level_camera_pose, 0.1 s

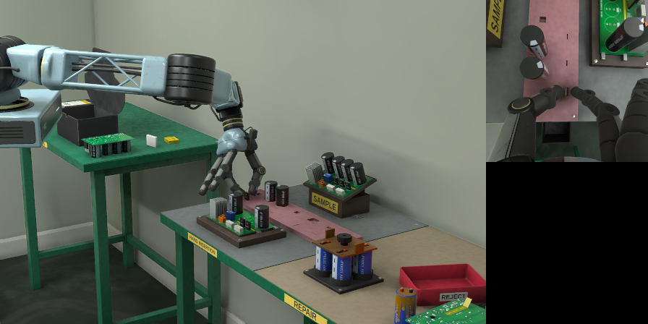R 9 703 2193, 20 88 -44, -86 -6 -51, 13, tips 0 -19 176, 30 123 159, 0 17 178, -30 125 157. Base. Camera 748, 0 27 96, 100 0 0
R502676798520588456414494449013t500500500i500500500m500500500r500500500 B500500500

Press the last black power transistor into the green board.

R502676798520588456414494449014i500503498
